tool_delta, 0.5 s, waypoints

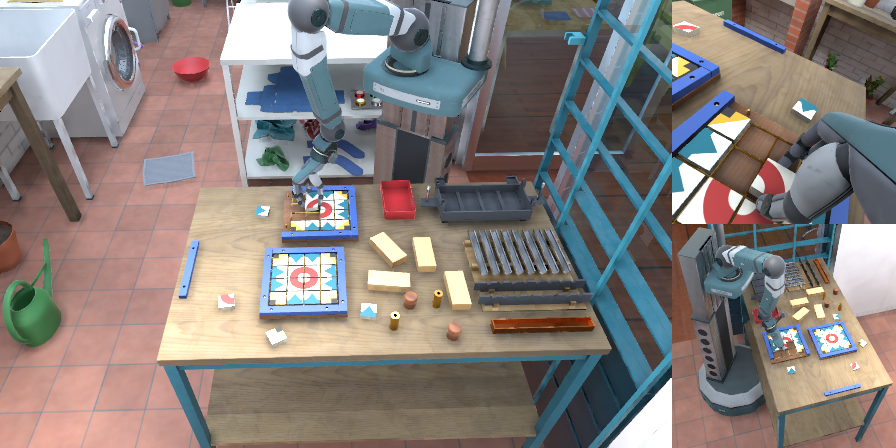R -79 1027 1152, 21 92 -33, -98 21 -2, 22, tips 16 20 125, 14 71 126, 7 44 65. Base. Camera 1067, 0 70 72, 100 0 0

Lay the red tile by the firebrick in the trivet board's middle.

R500499501500500500502t500498500i500502500m500500500 B500500500
